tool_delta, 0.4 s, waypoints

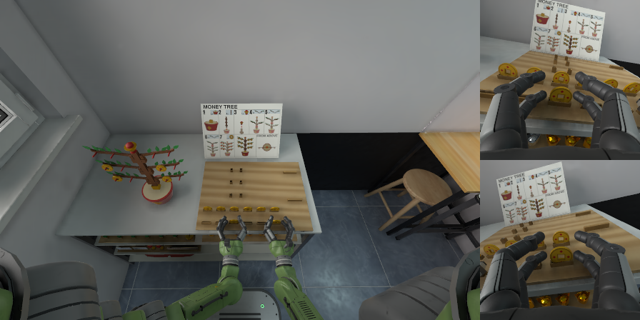R 162 842 320, -1 9 100, 98 18 0, 46, tips 18 -31 147, 18 31 147, -18 31 147, -18 -31 147. L -32 842 321, 2 9 100, 99 -14 -1, 46, tips 18 31 147, 18 -31 146, -18 -30 147, -18 31 147. Base. Head 0 52. Camera 890, 0 79 61, 100 0 0

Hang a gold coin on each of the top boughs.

R500501499500500500491t500504500i500497500m500496500r500504500 L500502500500500500491t500495500i500504500m500505500r500495500
